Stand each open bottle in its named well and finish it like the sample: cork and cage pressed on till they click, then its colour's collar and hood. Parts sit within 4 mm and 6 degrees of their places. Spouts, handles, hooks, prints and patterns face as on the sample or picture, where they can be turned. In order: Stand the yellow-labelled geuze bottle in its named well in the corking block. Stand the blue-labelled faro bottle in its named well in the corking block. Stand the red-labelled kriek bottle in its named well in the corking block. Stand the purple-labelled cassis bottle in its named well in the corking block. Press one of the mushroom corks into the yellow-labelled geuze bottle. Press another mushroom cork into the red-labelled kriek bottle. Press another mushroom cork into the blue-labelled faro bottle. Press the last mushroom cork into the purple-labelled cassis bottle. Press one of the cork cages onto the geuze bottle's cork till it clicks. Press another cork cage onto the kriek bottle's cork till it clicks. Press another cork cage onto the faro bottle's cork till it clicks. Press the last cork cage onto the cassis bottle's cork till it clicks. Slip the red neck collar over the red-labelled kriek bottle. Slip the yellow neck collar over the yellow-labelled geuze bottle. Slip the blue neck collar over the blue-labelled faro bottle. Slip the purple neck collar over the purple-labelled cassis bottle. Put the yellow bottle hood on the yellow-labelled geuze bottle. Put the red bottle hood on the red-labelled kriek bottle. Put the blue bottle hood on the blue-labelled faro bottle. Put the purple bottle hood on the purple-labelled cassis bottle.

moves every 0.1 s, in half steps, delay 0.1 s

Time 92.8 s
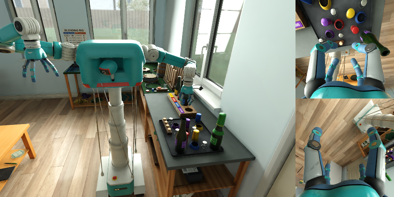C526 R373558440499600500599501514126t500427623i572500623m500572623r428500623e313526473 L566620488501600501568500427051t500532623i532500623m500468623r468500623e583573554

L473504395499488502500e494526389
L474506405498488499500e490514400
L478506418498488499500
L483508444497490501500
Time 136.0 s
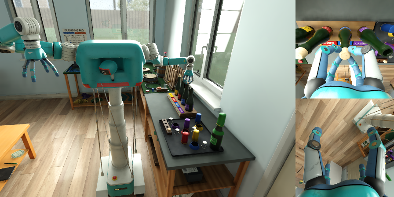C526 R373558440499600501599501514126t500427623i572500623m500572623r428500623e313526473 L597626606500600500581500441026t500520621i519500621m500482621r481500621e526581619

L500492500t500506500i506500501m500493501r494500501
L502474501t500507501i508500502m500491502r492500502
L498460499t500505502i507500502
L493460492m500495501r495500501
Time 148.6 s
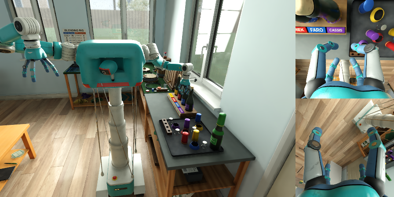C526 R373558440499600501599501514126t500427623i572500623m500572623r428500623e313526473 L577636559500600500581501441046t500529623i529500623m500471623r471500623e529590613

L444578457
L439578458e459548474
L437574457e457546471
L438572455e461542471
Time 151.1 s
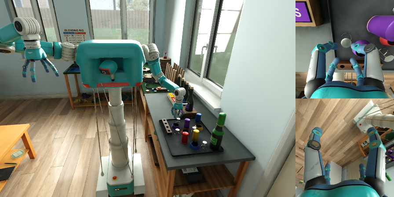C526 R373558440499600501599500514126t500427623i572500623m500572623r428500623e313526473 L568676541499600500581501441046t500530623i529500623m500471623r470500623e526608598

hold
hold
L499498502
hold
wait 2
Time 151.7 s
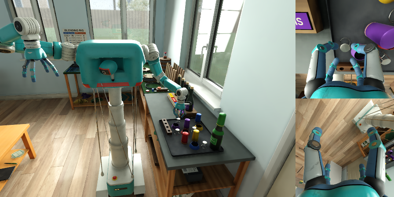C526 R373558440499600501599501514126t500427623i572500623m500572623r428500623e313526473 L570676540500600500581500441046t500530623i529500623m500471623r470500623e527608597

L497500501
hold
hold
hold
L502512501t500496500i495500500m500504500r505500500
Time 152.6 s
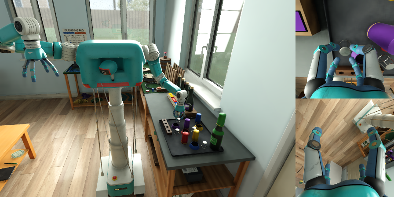C526 R373558440499600501599501514126t500427623i572500623m500572623r428500623e313526473 L570682540499600500581501441037t500525623i524500623m500475623r475500623e526610595

Lt500498500i496500499m500504499r504500499
Lt500500501i501500501m500500501r500500501
Lt500498499i496500499m500503499r504500499
Lt500498500i498500500m500502500r502500500
Lt500496500i495500500m500504500r505500500
Lm500503501
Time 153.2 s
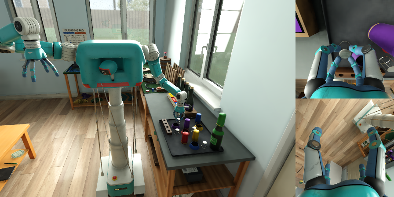C526 R373558440499600501599501514126t500427623i572500623m500572623r428500623e313526473 L570683540500600500581500441030t500522623i521500623m500479622r479500623e526610595

Lt500496500m500503500r504500500
Lt500499500i498500499m500501500r502500499
Lt500498499i495500498m500503499r504500498
hold
Li496500498
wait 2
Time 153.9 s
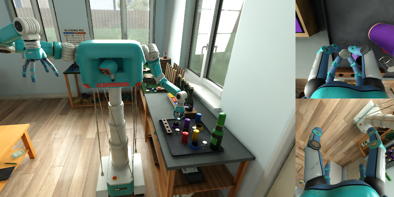C526 R373558440499600501599501514126t500427623i572500623m500572623r428500623e313526473 L570683540500600500581500441027t500520623i520500623m500480623r480500623e526610595

L500476500
L502452501
L501428503
L501412507
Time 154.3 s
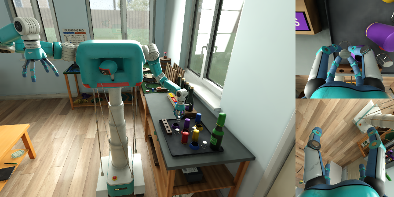C526 R373558440499600501599501514126t500427623i572500623m500572623r428500623e313526473 L570674540500600500581500441027t500520623i520500623m500480623r480500623e527608598

L497412533e496466539
L494420559e480456551
L491434580e468446560
L492446590e458440561
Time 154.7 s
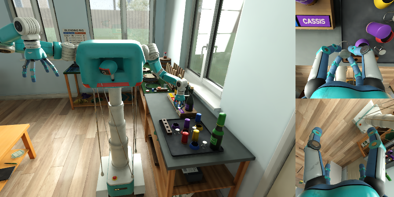C526 R373558440499600501599501514126t500427623i572500623m500572623r428500623e313526473 L569657552500600500581500441027t500520623i520500623m500480623r480500623e524598609

L495452594e453442554
L498454596e438464536
L498454596e425490515
L500454597e430502502
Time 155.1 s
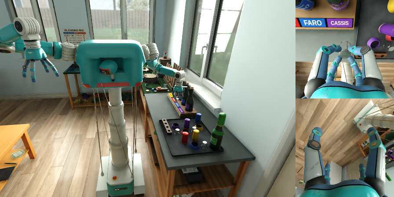C526 R373558440499600501599501514126t500427623i572500623m500572623r428500623e313526473 L568647573500600500581500441027t500520623i520500623m500480623r480500623e510590617

L503454596e446502497
L508454595e462498499
L508452595e476488505
L508452595e485476514
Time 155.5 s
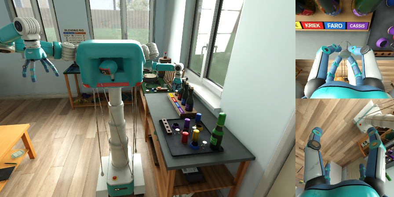C526 R373558440499600501599501514126t500427623i572500623m500572623r428500623e313526473 L570637594500600500581500441027t500520623i520500623m500480623r480500623e501589617

L509450593e494482510
L511450594e500478512
L511452594e505464519
L513450595500500500500e508456523
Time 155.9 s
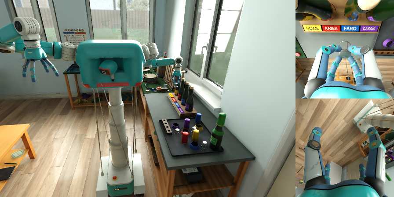C526 R373558440499600501599501514126t500427623i572500623m500572623r428500623e313526473 L572626615500600500581500441027t500520623i520500623m500480623r480500623e500583620

L515452594e517466519
L518454593e527478513
L524456592e538482510
L531458591e549480507
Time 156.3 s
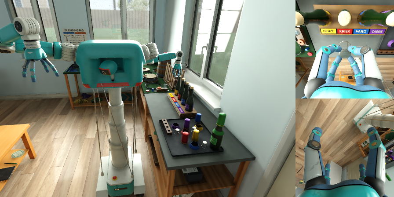C526 R373558440499600501599500514126t500427623i572500623m500572623r428500623e313526473 L576616636500600500581500441027t500520623i520500623m500480623r480500623e506576624

L538464591e562476508
L543470587e570472506
L543474578e572470502
L539480564e566472496
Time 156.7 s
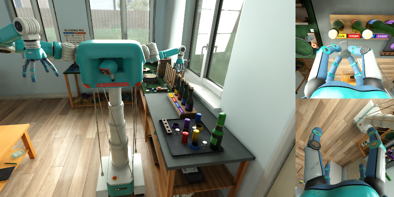C526 R373558440499600501599500514126t500427623i572500623m500572623r428500623e313526473 L585610655500600499581500441027t500520623i520500623m500480623r480500623e521570625

L525494542e546482496
L512504523i497500499m500503498e523492497
L503506511
hold
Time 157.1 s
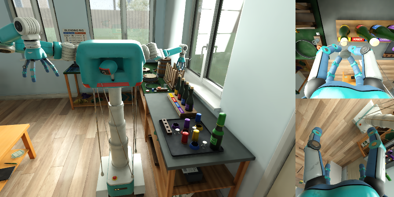C526 R373558440499600501599501514126t500427623i572500623m500572623r428500623e313526473 L589610661500600500581500441027t500520623i520500623m500481622r480500623e527568624

hold
hold
L500514500
L500532500
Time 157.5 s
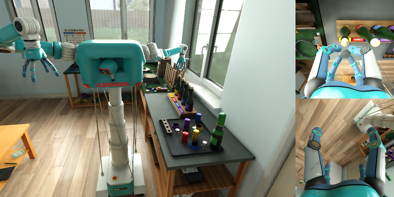C526 R373558440499600501599500514126t500427623i572500623m500572623r428500623e313526473 L589611661500600500581500441027t500520623i520500623m500481622r480500623e527568624

L500542500
L500544500i498500499m500502499r503500499
L500544500t500499500i499500500m500501500r501500500
L500536500t500501500i501500500m500499500r499500500
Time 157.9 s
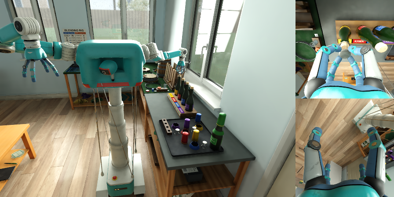C526 R373558440499600501599501514126t500427623i572500623m500572623r428500623e313526473 L589621661500600500581500441027t500520623i520500623m500480622r480500623e527572623

L500522500t500502500i502500500m500498500r498500500
L500508500t500500499i499500500m500501500r501500500
L500492500t500499500i499500500m500501500r501500500e504506498
L500482500t500496500i496500500m500502501r504500500
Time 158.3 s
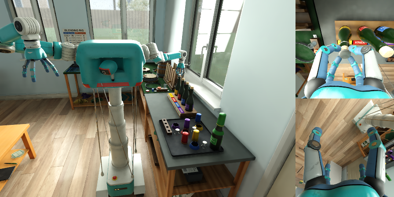C526 R373558440499600501599500514126t500427623i572500623m500572623r428500623e313526473 L589624661500600500581500441028t500521623i521500623m500480622r479500623e528574622

L501482498i495500500m500503501r505500500
L500486500t500499500i499500500m500502500r501500500
Lt500498499i496500498m500504498r505500498
Lr505500497
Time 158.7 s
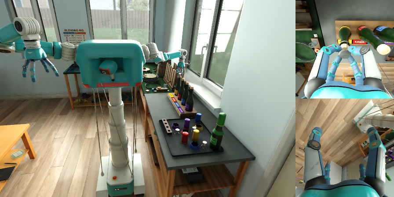C526 R373558440499600501599501514126t500427623i572500623m500572623r428500623e313526473 L589621661500600500581500441026t500520623i520500624m500481623r481500624e528573622

hold
hold
Lt500496498i493500497m500506497r506500497
L500500500t500489495i484500492m500516492r516500492
